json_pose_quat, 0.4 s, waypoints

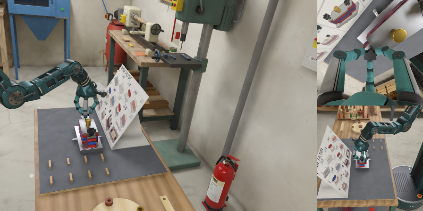R 540 220 122, 0 -1 -100, -96 -26 0, 31, tips 0 -23 152, 20 12 152, -21 12 152. Base. Camera 304 -897 757, 44 78 -44, 90 -42 14
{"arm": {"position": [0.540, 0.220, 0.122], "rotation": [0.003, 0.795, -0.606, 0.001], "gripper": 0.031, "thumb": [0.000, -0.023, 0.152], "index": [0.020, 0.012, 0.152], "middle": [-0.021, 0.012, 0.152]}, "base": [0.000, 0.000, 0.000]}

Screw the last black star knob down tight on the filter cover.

{"arm": {"position": [0.540, 0.220, 0.123], "rotation": [0.000, 0.770, -0.638, 0.002], "gripper": 0.016, "thumb": [0.000, 0.004, 0.137], "index": [-0.014, -0.008, 0.127], "middle": [0.014, -0.008, 0.127]}}
